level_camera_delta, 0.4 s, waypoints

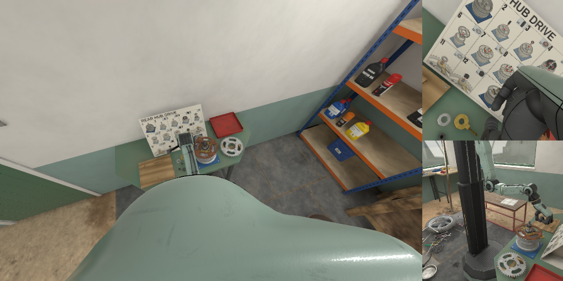R -184 859 482, 4 100 -8, -38 9 92, 4, tips 23 39 129, 24 73 131, 8 52 89, -14 48 80. Base. Head -14 58. Camera 993, 0 84 54, 100 0 0

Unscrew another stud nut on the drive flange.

R533469539499443501501t500499500i500500500m500500500r500500500
